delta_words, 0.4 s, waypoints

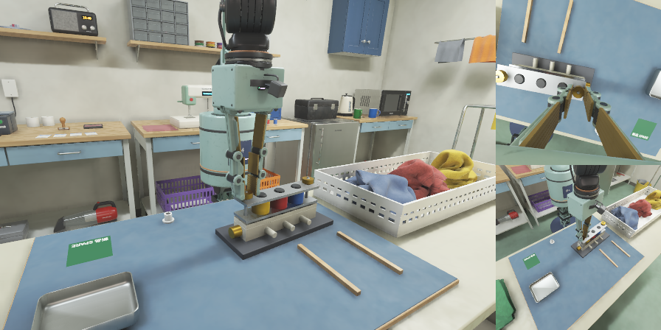R 2 207 544, 1 100 0, -79 1 -61, 27. Base. Camera 354, 1 29 96, 100 -3 0

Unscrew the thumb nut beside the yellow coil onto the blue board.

R ccw 14 close 3 B500500500
